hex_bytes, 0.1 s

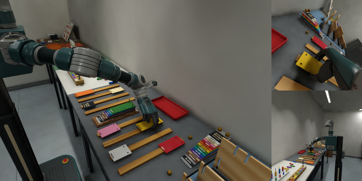R 77 563 694, 1 100 -2, 52 -2 -85, 56, tips 15 10 125, 24 81 125, 6 81 126, -10 41 64, -21 39 58. Base. Camera 598, 0 47 88, 100 0 0

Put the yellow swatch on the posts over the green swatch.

7EB7F171A8008008007328008008008008008008008008008028047F0800800800800800800
